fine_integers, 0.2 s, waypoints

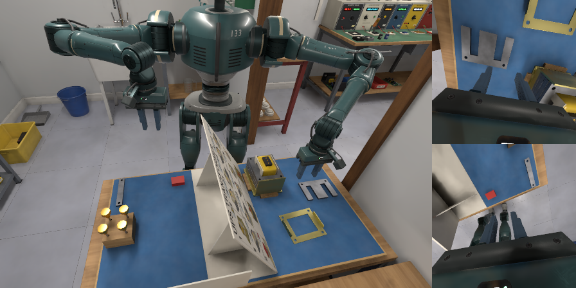R 404 -193 269, 0 0 -100, 4 -100 0, 30. L 410 343 81, 0 0 -100, 21 -98 0, 50. Base. Camera 958 -2 693, -75 1 -66, -2 100 4
40438,-19324,26882,-31395,-563,-4,2957,41026,34298,8134,31194,3353,59,4966,0,0,0

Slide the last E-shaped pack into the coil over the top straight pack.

41098,-22675,21920,-31402,-1272,-60,2957,41658,38130,6288,31189,3455,91,4966,-2,3,-1
